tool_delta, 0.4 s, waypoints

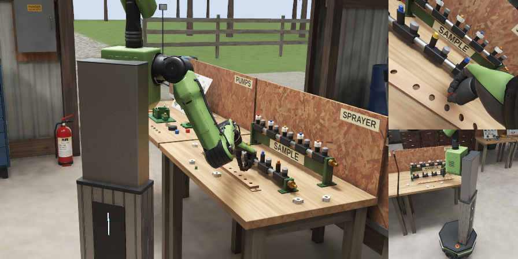R 235 694 1895, 0 100 0, 91 0 42, 4, tips 15 38 125, 23 56 125, 7 57 127, -10 42 60. Base. Camera 743, 0 27 96, 100 -2 0

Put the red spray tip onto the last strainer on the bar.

R500500500500500500497t499507498i499498499m500494497r500500500 B511501626
